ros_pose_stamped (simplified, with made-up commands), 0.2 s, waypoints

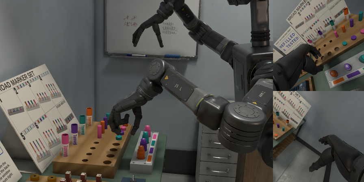R 459 -269 294, 0 0 -100, 100 0 0, 96, tips 15 -12 123, 21 106 124, 4 106 125, -13 107 122, -28 104 102. L 498 266 84, 1 0 -100, -100 6 -1, 30, tips 15 -24 124, 24 -70 126, 6 -69 125, -10 -41 62, -21 -39 57. Base. Camera 393 1323 481, 7 -97 -24, -100 -8 3
right_pose: {position: {x: 0.4586, y: -0.2687, z: 0.2939}, orientation: {x: -0.707, y: -0.707, z: 0.001, w: 0.000}}
right_gripper: {position: 0.0960}
right_thumb: {thumb_x: 0.0150, thumb_y: -0.0120, thumb_z: 0.1231}
right_index: {index_x: 0.0211, index_y: 0.1056, index_z: 0.1242}
right_middle: {middle_x: 0.0040, middle_y: 0.1063, middle_z: 0.1253}
right_ring: {ring_x: -0.0125, ring_y: 0.1067, ring_z: 0.1216}
right_little: {little_x: -0.0281, little_y: 0.1044, little_z: 0.1022}
left_pose: {position: {x: 0.4984, y: 0.2661, z: 0.0842}, orientation: {x: -0.685, y: 0.728, z: -0.006, w: 0.004}}
left_gripper: {position: 0.0302}
left_thumb: {thumb_x: 0.0147, thumb_y: -0.0242, thumb_z: 0.1238}
left_index: {index_x: 0.0237, index_y: -0.0698, index_z: 0.1255}
left_middle: {middle_x: 0.0060, middle_y: -0.0689, middle_z: 0.1248}
left_ring: {ring_x: -0.0099, ring_y: -0.0408, ring_z: 0.0617}
left_little: {little_x: -0.0214, little_y: -0.0392, little_z: 0.0571}
base: {forward: 0.0000, left: 0.0000, turn_left: 0.000}

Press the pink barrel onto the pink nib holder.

right_pose: {position: {x: 0.4596, y: -0.2689, z: 0.2932}, orientation: {x: -0.707, y: -0.707, z: 0.001, w: 0.000}}
left_pose: {position: {x: 0.5980, y: 0.2804, z: 0.0971}, orientation: {x: -0.685, y: 0.728, z: -0.016, w: 0.011}}
left_gripper: {position: 0.0299}
left_thumb: {thumb_x: 0.0147, thumb_y: -0.0244, thumb_z: 0.1239}
left_index: {index_x: 0.0236, index_y: -0.0706, index_z: 0.1257}
left_middle: {middle_x: 0.0060, middle_y: -0.0687, middle_z: 0.1248}
left_ring: {ring_x: -0.0099, ring_y: -0.0407, ring_z: 0.0646}
left_little: {little_x: -0.0207, little_y: -0.0391, little_z: 0.0592}
base: {forward: 0.0005, left: -0.0003, turn_left: -0.001}
